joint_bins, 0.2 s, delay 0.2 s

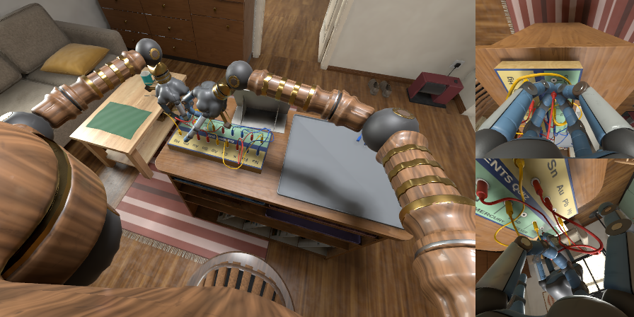R joints 3 76 -87 87 82 -50 -24, 609 378 156, -1 68 -74, -26 71 66, 0, tips 0 -7 162, 115 0 177, 0 8 163, -116 0 177. L joints 73 73 -87 97 86 -90 -111, 646 450 85, 0 -24 -97, 70 69 -17, 6, tips 0 11 178, 13 0 179, 0 -14 178, -11 1 179. Torso joints 290. Base. Camera 105 26 722, 52 17 -83, 31 -95 0

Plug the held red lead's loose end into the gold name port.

128 128 128 128 127 128 128 0 128 128 128 128 128 128 128 128 128 128 128 128 128 128 128 128 128 128 128 0 128 128 128 128 128 128 128 128 128 128 128 128 128 128 128 128
